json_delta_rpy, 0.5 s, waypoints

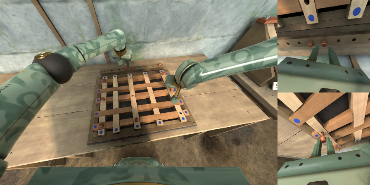R 504 -185 65, 49 -9 -87, 18 98 0, 17. L 714 93 49, 30 -6 -95, 19 98 0, 31. Base. Head 0 54. Camera 182 0 453, 59 0 -81, 0 -100 0

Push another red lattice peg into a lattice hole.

{"right": {"position": {"x": 0.3, "y": 0.5, "z": -22.0}, "grip": 0.00}, "left": {"position": {"x": -0.6, "y": 0.2, "z": -16.7}}, "base": {"forward": -0.1, "left": 0.0, "turn_left": 0.0}, "head": {"pan": -0.1, "tilt": 0.1}}
